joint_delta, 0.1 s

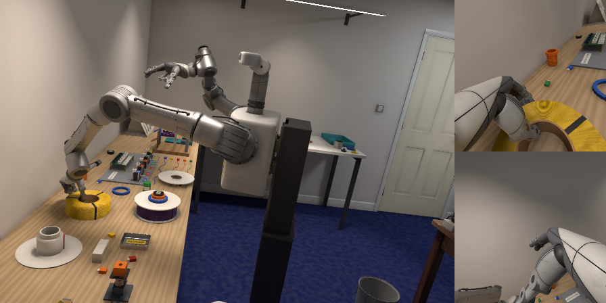R joints 70 67 -9 130 -112 88 -75, 509 -134 1368, 43 70 -57, 90 -37 23, 104, tips 9 -10 133, 26 112 135, 7 113 135, -11 43 72. L joints 102 22 -145 65 -126 -13 -66, 736 59 850, -11 -32 -94, -94 34 0, 44, tips 14 -20 134, 25 -81 136, 6 -80 136, -11 -47 60. Torso joints 741. Base. Camera -79 1259 1513, 16 -95 -27, -97 -21 14

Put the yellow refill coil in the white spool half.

Rt500500500i500500500r500500500 L500500500499500499500511t499507500i500493500m500493500r500502503 B500500500
